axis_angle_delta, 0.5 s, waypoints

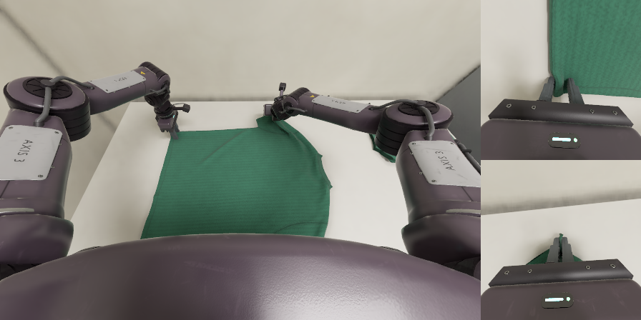R 754 -157 38, 72 0 -70, 0 -100 0, 4. L 627 295 14, 0 0 -100, -100 0 0, 26. Base. Head 0 58. Camera 126 0 600, 53 0 -85, 0 -100 0

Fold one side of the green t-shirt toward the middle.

right position: 0.0 0.0 0.0; rotation: -0.88 0.23 -0.42 0.1; gripper: 0.0
left position: -0.8 0.0 -0.1; rotation: -0.06 -1.00 0.05 0.2; gripper: 1.1
base: 0.0 0.0 0.0
